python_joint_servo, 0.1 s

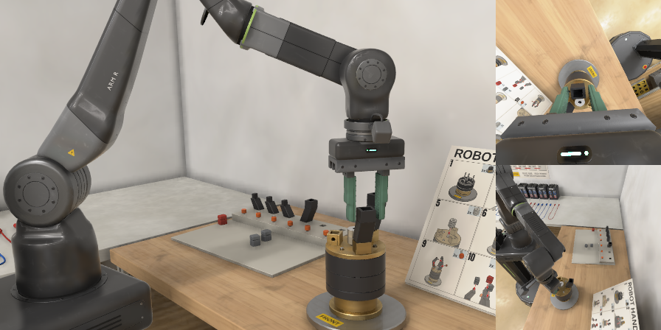R joints 48 39 75 0 66 -98, 370 -444 209, 0 1 -100, -77 64 1, 37. Torso joints 529. Base. Camera -393 -896 466, 72 67 -19, 67 -74 -4
arm.servo_j([0.842, 0.675, 1.315, 0.007, 1.160, -1.718])
arm.gripper.move(0.037)
torso.move(0.529)
base.move(0.000, 0.000, 0.000)

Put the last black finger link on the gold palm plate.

arm.servo_j([0.843, 0.671, 1.309, 0.007, 1.171, -1.719])
